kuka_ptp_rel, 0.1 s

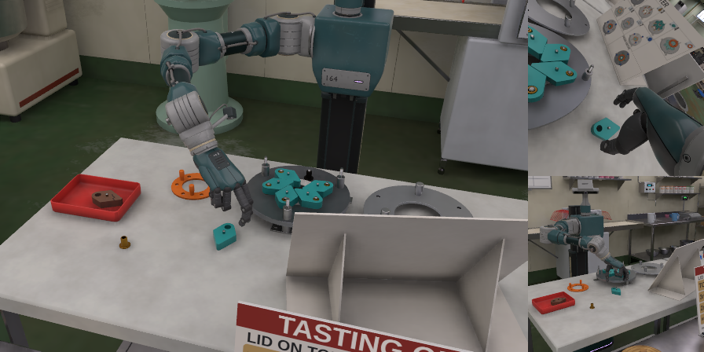R joints 92 42 -96 72 116 -55 -40, 653 -138 73, 1 0 -100, 46 89 0, 77, tips 15 2 124, 24 93 125, 6 95 125, -10 40 66, -22 40 59. Torso joints 631. Base. Camera 1509 176 718, -82 -23 -52, -28 96 2

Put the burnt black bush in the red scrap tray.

PTP_REL {A1 2.78, A2 1.12, A3 -1.86, A4 3.56, A5 0.28, A6 0.51, A7 2.61}
GRIP(54.5)
SET_thumb({thumb_x 0.0, thumb_y 6.0, thumb_z 0.1})
SET_index({index_x 0.0, index_y -5.1, index_z -0.2})
SET_middle({middle_x 0.0, middle_y -4.6, middle_z 0.0})
SET_torso({t1 -4.0})
